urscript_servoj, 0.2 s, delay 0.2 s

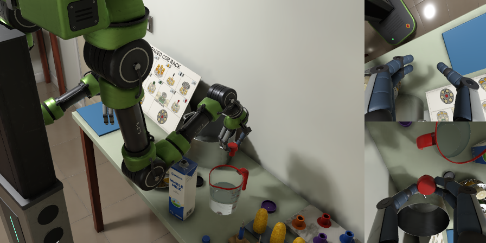R joints 3 4 112 -10 -76 -167, 537 -262 1046, 1 -1 -100, -96 30 -1, 30, tips 0 -23 145, 12 26 146, -12 24 146. L joints -8 -21 128 -33 -84 -125, 363 241 1004, 0 0 -100, 64 77 0, 48, tips 0 33 145, 12 -32 146, -12 -32 147. Torso joints 785. Base. Camera -398 -859 1902, 61 55 -57, 69 -72 3
servoj([0.0473, 0.0645, 1.9548, -0.1729, -1.3326, -2.9107]) # right
rq_move(194) # right
set_thumb([0.000, -0.023, 0.145]) # right
set_index([0.012, 0.026, 0.146]) # right
set_middle([-0.012, 0.024, 0.146]) # right
servoj([-0.1444, -0.3693, 2.2392, -0.5821, -1.4713, -2.1841]) # left
rq_move(159) # left
set_thumb([0.000, 0.033, 0.145]) # left
set_index([0.012, -0.032, 0.146]) # left
set_middle([-0.012, -0.032, 0.147]) # left
set_torso([0.785])
set_base([0.000, 0.000, 0.0000])

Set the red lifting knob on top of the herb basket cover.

servoj([-0.1973, -0.0046, 2.0989, -0.1789, -1.4139, -2.8981]) # right
rq_move(223) # right
set_thumb([0.000, -0.001, 0.136]) # right
set_index([0.012, 0.005, 0.139]) # right
set_middle([-0.012, 0.005, 0.140]) # right
rq_move(158) # left
set_index([0.012, -0.031, 0.146]) # left
set_base([0.000, 0.000, 0.0002])
